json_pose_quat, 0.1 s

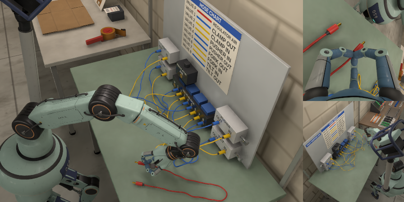R 429 -110 49, -67 15 -72, -14 93 33, 2, tips 0 -9 132, 7 4 129, -8 7 132. Base. Camera 447 -811 1105, 1 72 -70, 100 -2 0
{"arm": {"position": [0.429, -0.110, 0.049], "rotation": [0.348, 0.128, -0.920, -0.131], "gripper": 0.002, "thumb": [0.000, -0.009, 0.132], "index": [0.007, 0.004, 0.129], "middle": [-0.008, 0.007, 0.132]}, "base": [0.000, 0.000, 0.000]}

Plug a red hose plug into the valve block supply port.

{"arm": {"position": [0.432, -0.077, 0.066], "rotation": [0.298, 0.072, -0.944, -0.122], "gripper": 0.000, "thumb": [0.000, -0.004, 0.129], "index": [0.005, 0.003, 0.128], "middle": [-0.001, 0.000, 0.127]}}
